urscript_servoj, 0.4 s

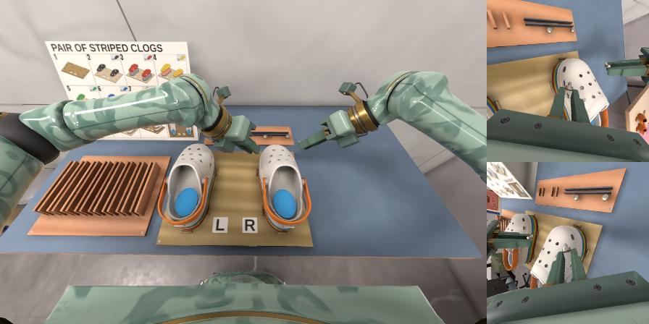R joints 64 59 -49 119 118 -84 52, 471 -169 122, 13 60 -79, 44 -75 -50, 13. L joints 88 32 -80 116 97 -71 79, 459 -24 119, 13 -60 -79, -45 -75 49, 13. Torso joints 243. Base. Head 0 55. Camera 180 0 457, 57 0 -82, 0 -100 0
servoj([1.1199, 1.0274, -0.8510, 2.0853, 2.0549, -1.4669, 0.9109]) # right
rq_move(225) # right
servoj([1.5393, 0.5501, -1.3916, 2.0274, 1.6896, -1.2353, 1.3770]) # left
rq_move(225) # left
set_torso([0.243])
set_base([0.000, 0.000, 0.0000])
set_head([0.0007, 0.9596])

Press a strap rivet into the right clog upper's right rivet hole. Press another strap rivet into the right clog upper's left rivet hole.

servoj([1.0536, 1.1129, -0.7575, 2.2132, 2.1705, -1.5245, 0.4103]) # right
rq_move(233) # right
servoj([1.5468, 0.5726, -1.3655, 2.1370, 1.7600, -1.2832, 0.9045]) # left
rq_move(232) # left
set_base([0.000, 0.000, -0.0002])
